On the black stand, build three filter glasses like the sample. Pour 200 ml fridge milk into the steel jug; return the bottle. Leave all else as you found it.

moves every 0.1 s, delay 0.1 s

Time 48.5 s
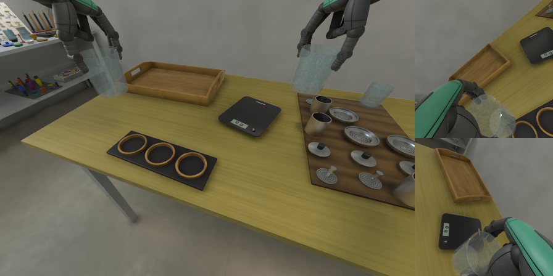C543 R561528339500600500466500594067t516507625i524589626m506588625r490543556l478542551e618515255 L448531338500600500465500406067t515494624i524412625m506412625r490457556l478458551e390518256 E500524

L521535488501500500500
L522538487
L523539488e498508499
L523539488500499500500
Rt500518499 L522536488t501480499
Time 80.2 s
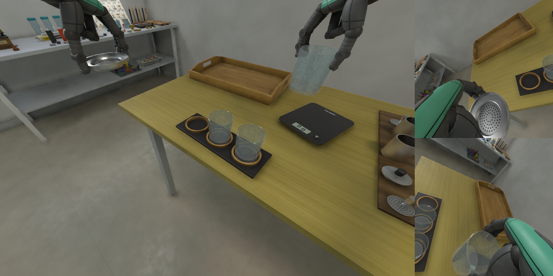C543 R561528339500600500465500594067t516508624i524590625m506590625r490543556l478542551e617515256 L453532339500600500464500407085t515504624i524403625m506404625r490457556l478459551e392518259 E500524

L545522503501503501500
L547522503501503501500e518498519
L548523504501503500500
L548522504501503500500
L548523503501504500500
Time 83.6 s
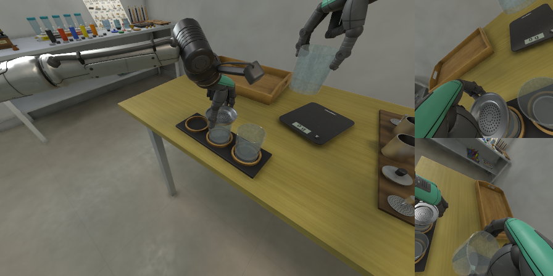C543 R561528339500600500465500594067t516508624i524590625m506590625r490543556l478542551e617515256 L513569343498600503450502413090t515506624i524401625m506402625r490457556l478459551e424525284 E500524

Lt500507499i500496500m500492500r500501502l500500502
Rt499519498 Li500496500r500502506l500501503
Li499496499m500495500l501502506
Lt500501500r500501503l501502505
Lt500499500r500500502l500500503
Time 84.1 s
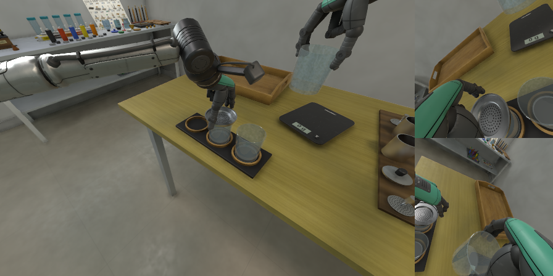C543 R561528339500600500465500594067t515508624i524590625m506590625r490543556l478542551e617515256 L513569343498600503450502413096t515513623i524396625m506394625r490459562l479460555e424525284 E500524

Li500497499r500500502l500500502
Lr500499503l500500502
Lr500500502l501501502
Lr500500502l500500501
Ll500500501
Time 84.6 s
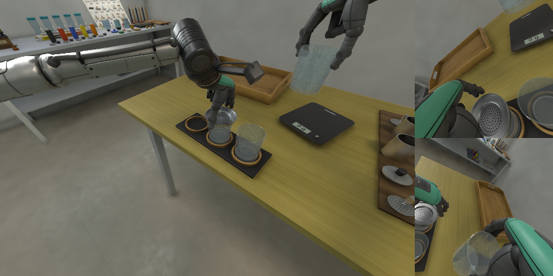C543 R561528339500600500465500594067t514508624i524590625m506590625r490543556l478542551e617515256 L513569343498600503450502413096t515512623i523395625m506393625r490459565l478461560e424525284 E500524

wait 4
R495500501 L500497499
R487502504t502519499 L500491499
R475505508 L497483499
R463508513 L494475499
R454510516 L483473499500499500500e490487494
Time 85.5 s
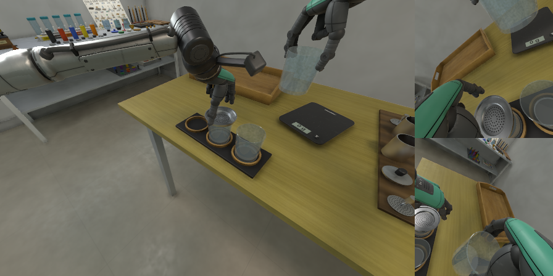C543 R553530342500600500465500594067t515508625i524590625m506590625r490543556l478542551e615515259 L512564343498600503450502413096t515512623i523395625m506393625r490459566l478461560e424523284 E500524

R451511517 L466474497499497500500e477487488
R449511516 L454476496499496499500
R449511516501500500500e468495525 L451476496499497499500
R449511517e466495522 L451476496499497500500
R451512518501500501500e463496521 L451476496499496500500
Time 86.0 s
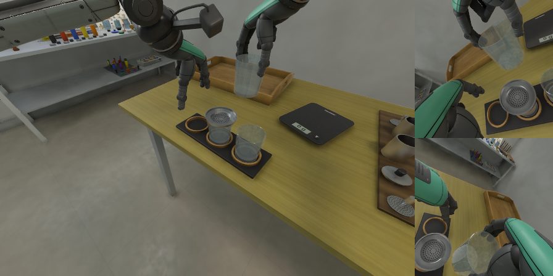C543 R527537351500600500465500594067t516508625i524590625m506590625r490543556l478542551e600512273 L493551342499600502455501411096t515512623i523395625m506393625r490459566l478461560e412519277 E500524

R451512518 L451477496499496500500
R450511517 L451476496499497500500
R453513515 L451477496499497500500
R460517514 L451476496499496500500e479498478
R473523510 L452476496499496500500e482496479
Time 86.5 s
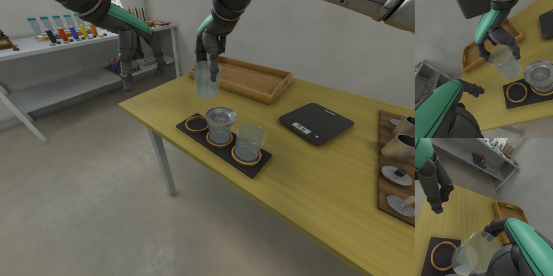C543 R499545360500600500465500594067t516508625i524590625m506590625r490543556l478542551e574513284 L464537340500600501462501408096t515512623i523395625m506393625r490459566l478461560e395518263 E500524

R486528505 L454477496499497500500e485497481
R496532502t500519498i500491501 L462481496499497500500
R500533500e505512502 L472486497
R501531500e505509501 L483491498500499500500
R500525500 L492495499
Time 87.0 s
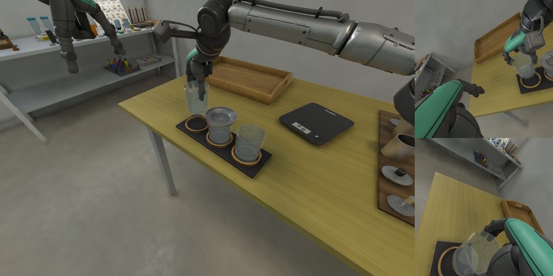C543 R495561362500600501465499594067t515508625i524590626m506590625r490543556l478542551e572518286 L446529338500600500466500406096t515512623i523395625m506393625r490459566l478461560e390518257 E500524

R500516500501500500500
R501507499
L501500500
hold
hold
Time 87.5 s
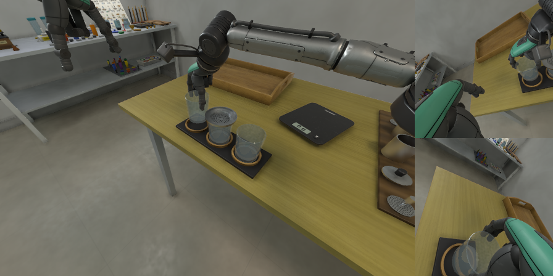C543 R495567362500600501465499594067t515508625i524590626m506590625r490543556l478542551e573521287 L445528338500600500466500406096t515512623i523395625m506393625r490459566l478461560e390518256 E500524

R500499500
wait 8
R498503498
R497508497
R497510497
R499509498
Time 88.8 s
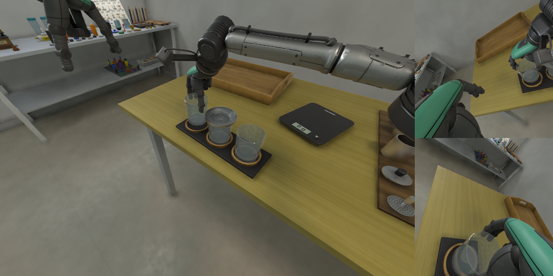C543 R494570361500600501465499594067t515508625i524590626m506590625r490543556l478542551e573522287 L445529338500600500466500406096t515512623i523395625m506393625r490459566l478461560e390518256 E500524

R499508499
R500508499
R500507499
R500506500
R500503500
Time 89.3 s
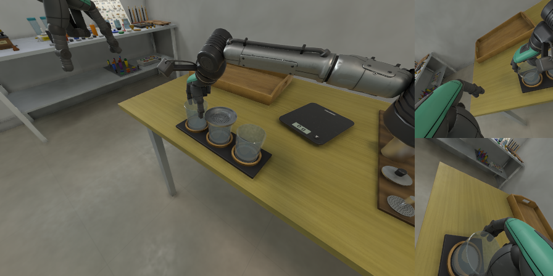C543 R494574361500600501465499594067t515508625i524590626m506590625r490543556l478542551e573524287 L445529338500600500466500406096t515512623i523395625m506393625r490459566l478461560e390517256 E500524

hold
hold
hold
Rt502519498i498491500
hold
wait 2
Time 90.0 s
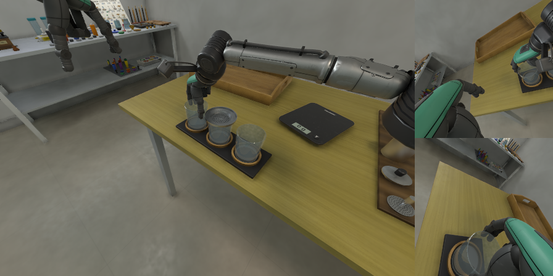C543 R494574361500600501465499594067t515508624i524591625m506590625r490543556l478542551e573525287 L445529338500600500466500406096t515512623i523395625m506393625r490459566l478461560e390518256 E500524

Rt502516499i499492500m500491499
Rt501507500i500497500m500496500
Rt500499500i500501500m500501500
Rt500499500i500501500m500501500
Rt500498500i500502500m500502500
Rt500498500i500502500m500502500
Rt500495500i500504500m500504500
Rt500488500i500506501m500509500r500499502l500500503
Rt500487500i500510500m500510500r500498506l500499504
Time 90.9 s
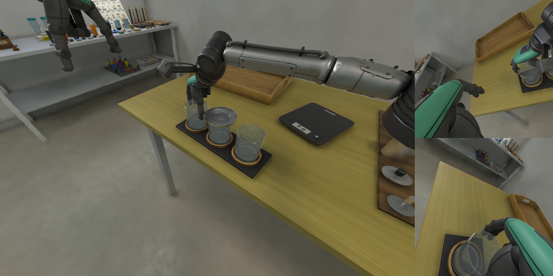C543 R494575361500600501465499594076t515504624i524595625m506594625r490543556l478542551e573525287 L445528338500600500466500406096t515512623i523395625m506393625r490459566l478461560e390518256 E500524

Rt500490500m500506500r500498504l501497506
Ri500502500r500498506l501498503
Rr500499505
Rl501499503
R500494500
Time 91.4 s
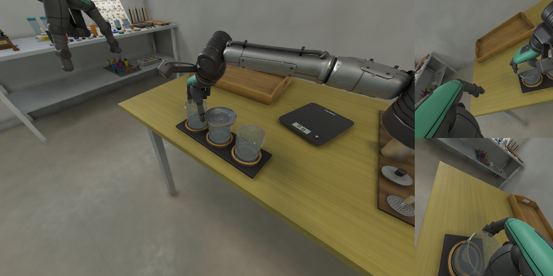C543 R494575361500600501465499594096t515492624i524602625m506602625r490540564l478540557e573525287 L445528338500600500466500406096t515512623i523395625m506393625r490459566l478461560e390518256 E500524

R500487500r500500502
R499479500r500500501
R500473499l500500501e499487498
R507468496e507484495
R517465494e515484493
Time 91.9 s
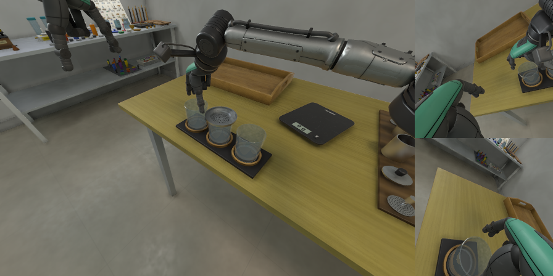C543 R495563360500600501465499594096t515492624i524602625m506602625r490540566l479539559e573519286 L445528338500600500466500406096t515512623i523395625m506393625r490459566l478461560e390517256 E500524

R530468490e527488490
R540475486499500500500e535490487
R545477485
R546479484
R545478484
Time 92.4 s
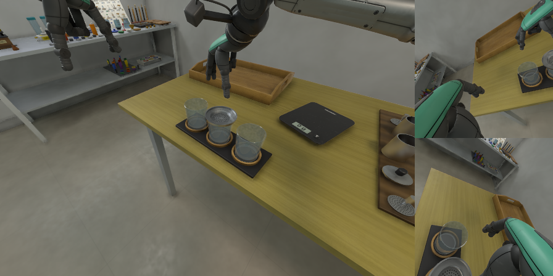C544 R515549354499600501465498594096t515492624i524602625m506602625r490540566l479539560e591514278 L445528338500600500466500406096t515512623i523395625m506393625r490459566l478461560e390517256 E500524

R546478484
R546478484499500500500e531498478
R546479484e529497477
R545479484e526498476
R545479484e525500475
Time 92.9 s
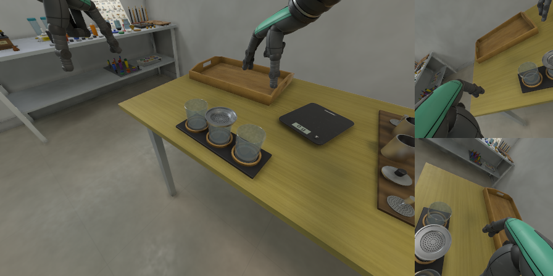C543 R540538346499600501465499594096t515492624i524602625m506602625r490540566l479539560e608514266 L445529338500600500466500406096t515512623i523395625m506393625r490459566l478461560e390518256 E500524

R544479485
R541480486499500499500
R533485488
R524488492
R513494496
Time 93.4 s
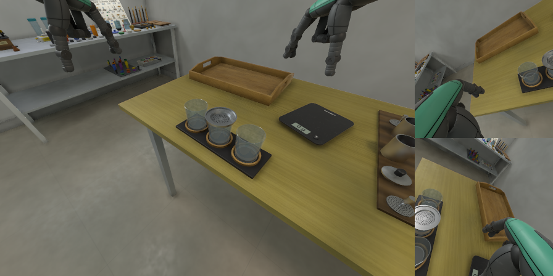C543 R559529339500600500465500594096t515492624i524602625m506602625r490540566l479539560e617515257 L445529338500600500466500406096t515512623i523395625m506393625r490459566l478461560e390518256 E500524

hold
hold
hold
R500499499
hold
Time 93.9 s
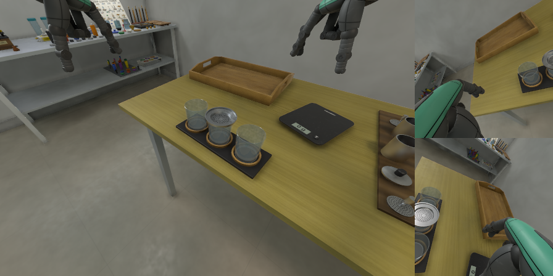C543 R560528339500600500465500594096t515492624i524602625m506602625r490540566l479539560e617515256 L445529338500600500466500406096t515512623i523395625m506393625r490459566l478461560e390518256 E500524

hold
R500500500
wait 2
B500496492
B500487476
B500478458
B501471446
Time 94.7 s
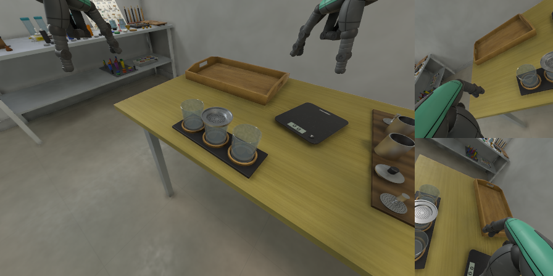C543 R560528339501600500465500594096t515492624i524602625m506602625r490540566l479539560e622515254 L445529338501600500466500406096t515512623i523395625m506393625r490459566l478461560e394518258 E500524

B501469442
B500472447
B500479460
R496497498500500500500 B500489478
B501494487
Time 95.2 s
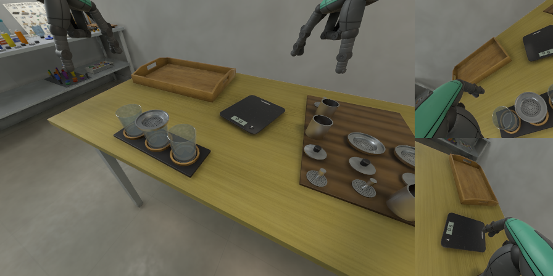C543 R560529339499600500465500594096t515492624i524602625m506602625r490540566l479539560e617515256 L445528338499600500466500406096t515512623i523395625m506393625r490459566l478461560e389518257 E500524

B502491479
R499500500 B505481462
B507473448
B508470442
B507472445
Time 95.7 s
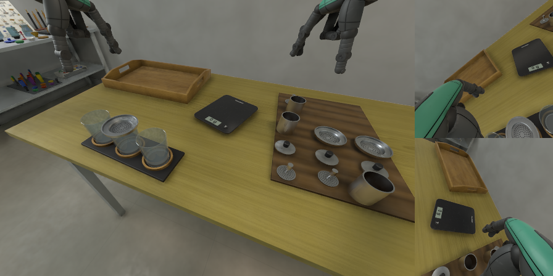C543 R560529339500600500465500594096t515492624i524602625m506602625r490540566l479539560e620515254 L445529338500600500466500406096t515512623i523395625m506393625r490459566l478461560e393518259 E500524

B505479457
B503488475
B502494487
B504492481
B509484464
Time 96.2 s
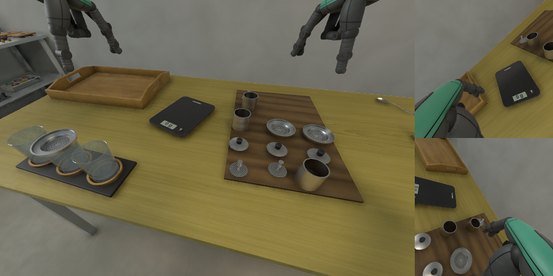C543 R560528339499600500465500594096t515492624i524602625m506602625r490540566l479539560e619515255 L445529338500600500466500406096t515512623i523395625m506393625r490459566l478461560e391518258 E500524

B513476449
B514472442
B513473445
B511479456
B506488474
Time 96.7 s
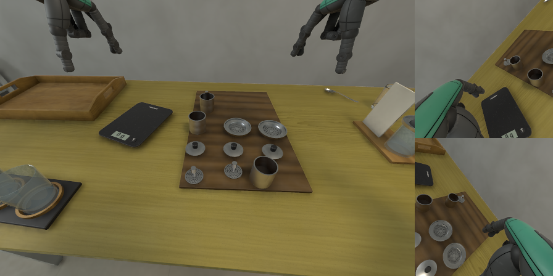C544 R560529339499600499465500594096t515492624i524602625m506602625r490540566l479539560e616515255 L445529338500600499466499406096t515512623i523395625m506393625r490459566l478461560e389517255 E500524

hold
hold
hold
hold
hold
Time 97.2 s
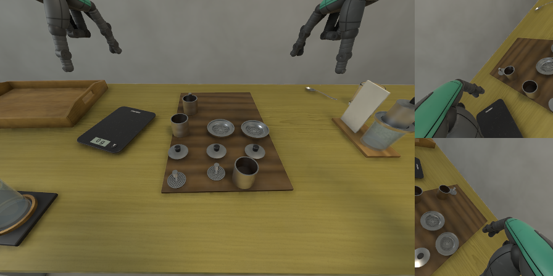C543 R560528339500600500465500594096t515492624i524602625m506602625r490540566l479539560e618515256 L445529338500600500466500406096t515512623i523395625m506393625r490459566l478461560e390518256 E500524

hold
hold
hold
hold
hold
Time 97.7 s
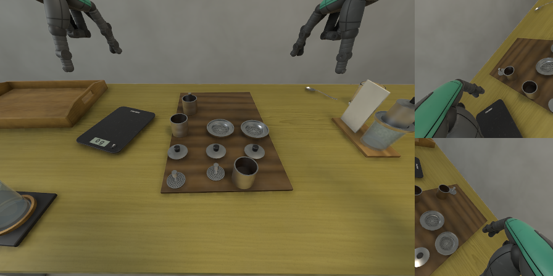C543 R560528339500600500465500594096t515492624i524602625m506602625r490540566l479539560e617515256 L445529338500600500466500406096t515512623i523395625m506393625r490459566l478461560e390518256 E500524

hold
hold
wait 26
L507504501
L515509503500501500500
L526516506500502500500
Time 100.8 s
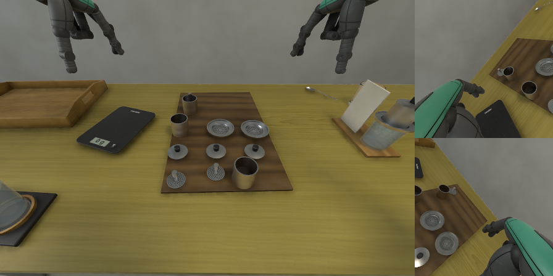C543 R560528339500600500465500594096t515492624i524602625m506602625r490540566l479539560e617515256 L447530339500600500466500406096t515512623i523395625m506393625r490459566l478461560e390518257 E500524

L535521509500503500500
L540525510500503500500
L542526510500503500500e516501518
L542527510500503500500
L542526509501503500500
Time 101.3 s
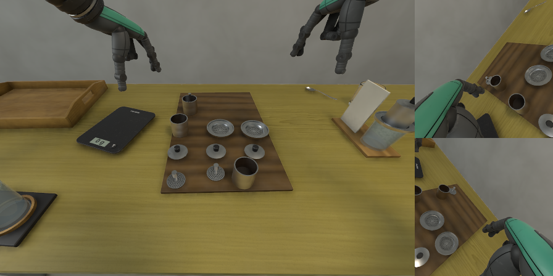C543 R560529339500600500465500594096t515492624i524602625m506602625r490540566l479539560e617515256 L469544344500600499460499408096t515512623i523395625m506393625r490459566l478461560e399519267 E500524

L542527510501503500500
L542526510500503500500
L543527510500504500500
L543527510501504499500e527505518
L542526510501503499500
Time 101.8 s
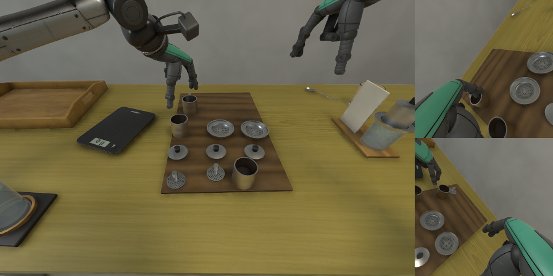C543 R560529339500600500465500594096t515492624i524602625m506602625r490540566l479539560e617516256 L491559350500600499454499411096t515512623i523395625m506393625r490459566l478461560e412523278 E500524

L542525510501503500500
L542526509500503500500
L540527509500503500500
L530527507
L519527505501501499500e515510505
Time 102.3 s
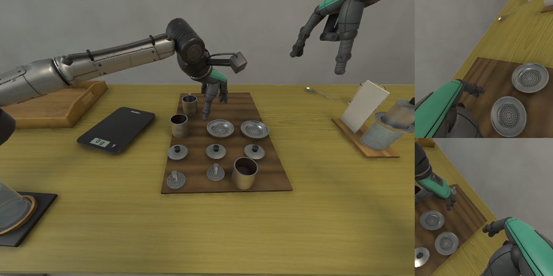C543 R560529339500600500465500594096t515492624i524602625m506602625r490540566l479539560e617516256 L512573354499600499450499413096t515512623i523395625m506393625r490459566l478461560e429529286 E500524

L508525502e505508502
L502520501
L499511500
hold
hold
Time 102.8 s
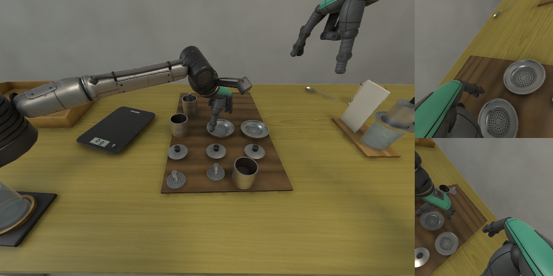C543 R560529339500600500465500594096t515492624i524602625m506602625r490540566l479539560e617515256 L514582355500600500450500414096t515512623i523395625m506393625r490459566l478461560e431532286 E500524

hold
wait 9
L500505499
L500510499
L500514499
L500515499
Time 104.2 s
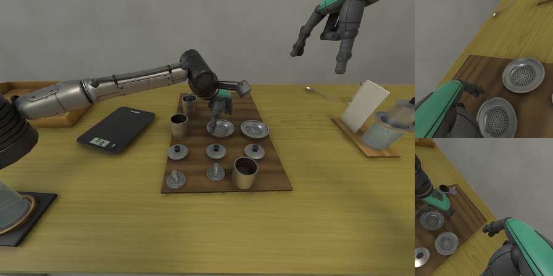C543 R560529339500600500465500594096t515492624i524602625m506602625r490540566l479539560e617515256 L514584355500600500450500414096t515512623i523395625m506393625r490459566l478461560e431533286 E500524

L500515499
L500512500
L500506500
hold
hold
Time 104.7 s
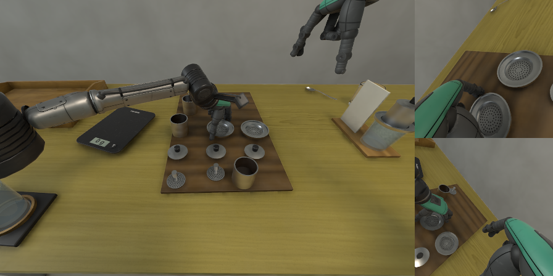C543 R560529339500600500465500594096t515492624i524602625m506602625r490540566l479539560e617515256 L514590354500600500450500414096t515512623i523395625m506393625r490459566l478461560e431536286 E500524

hold
Lt500491502i500503501m500503500
Lt500489502i500509501m500509500
Li500512500m500512500
Lt500496500i500507500m500510500
Lt500493501i500498500m500499500
Lt500486502i500498501m500498500r500500497l501500497
